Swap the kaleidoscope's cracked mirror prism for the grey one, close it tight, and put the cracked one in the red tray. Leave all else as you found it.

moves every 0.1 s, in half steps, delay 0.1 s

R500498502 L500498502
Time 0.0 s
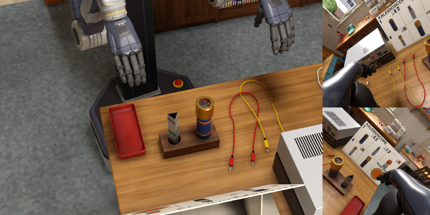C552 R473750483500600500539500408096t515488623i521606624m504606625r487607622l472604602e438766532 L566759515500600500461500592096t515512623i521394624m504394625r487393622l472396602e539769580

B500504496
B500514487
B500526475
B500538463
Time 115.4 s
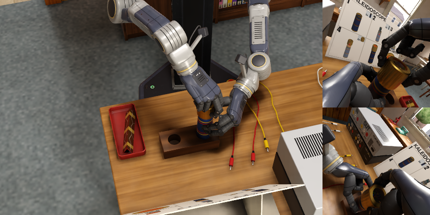C552 R522785475500600500568500427043t514518624i525575625m505575625r490540559l479540554e464762554 L521803475410537480478500598035t515479624i525430625m507428625r490457556l478458551e569775588

R501500502501598502500
R501500502501586502500r500501499l500501498
R501500502501566502500
R501498502501552502500
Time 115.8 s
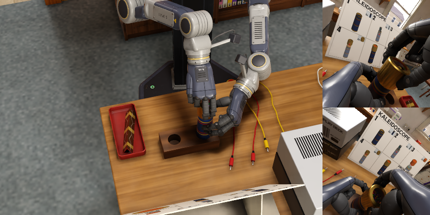C552 R522785475501600500504500400042t513518624i525575625m506575625r490541557l478541552e472763556 L521803475409537480478500598035t515479624i525430626m507428625r490457556l478458551e569775588

R501498502501548502500t508536489m500483495r499501499
R501498502502540499500
R501498504502528499500
R499500504501520502500t511536489r500501500 Lt504466489i497517495
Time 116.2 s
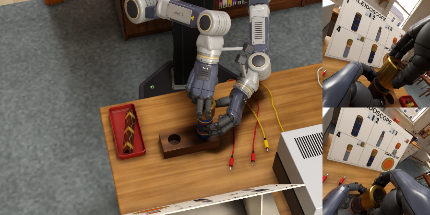C552 R522785475500600499468500405042t510518624i525574625m506576625r490542556l478542551e478761554 L521803475409537480478500598035t515479624i525430626m507428625r490457556l478458551e569775588

R499500502500518500500
R499498502502518499500t512536488i496482495
R501498504502516499500
R501500502502516499500
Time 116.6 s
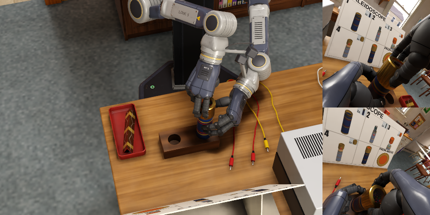C552 R522785475500600499456499410042t511518624i525574625m506575625r490543556l478542551e481759552 L521803475409537480479500598035t515479624i524430626m507428625r490457556l478458551e569775587

R499500502502518499500t513536488
R501498504500496500500 L501498502500500500500
hold
hold
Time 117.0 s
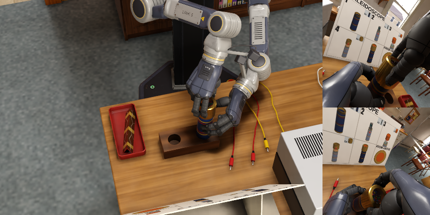C552 R522785475500600499452499412043t516517624i525575625m506574625r490543556l478542551e482759552 L520803475409537481480500598032t515476624i524431625m507428626r490457556l478458551e568774587

hold
Rt504537488m500485495 Lt504470489m499521492
R501498502500506500500
R501498502500520500500
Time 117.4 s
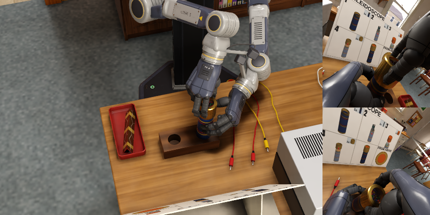C552 R522785475500600499453499412042t518517624i524575625m506574625r490543556l478542551e482759552 L520803475409537481480500598032t515476624i524431625m507428626r490457556l478458551e568774587

R501498502500532500500
R499498502500536500500
R499498502499536498500
R498498501500536500500
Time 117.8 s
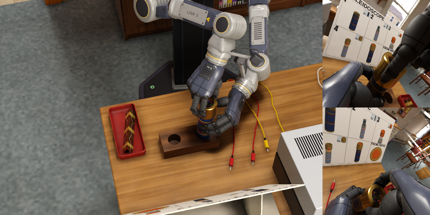C552 R522785475499600499437499422043t517517624i524575625m506574624r490543556l478542551e486756550 L520803475409537482480500598029t516474623i524432625m507428626r490457556l478458551e568774587

R499498502502532499500t504537489m500485496
R499498502502518499500 Lt503474491m498521491
hold
Rt508538488
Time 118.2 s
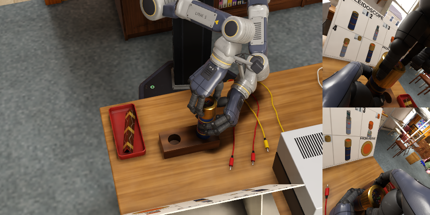C552 R522785475499600499423499436043t514516625i524574625m506574625r490543556l478542551e490753548 L519803475409537482481500598027t516473623i524434625m507429626r490457556l478458551e568774587

hold
R499500502500508500500
R499500502500524500500
R499498502500532500500
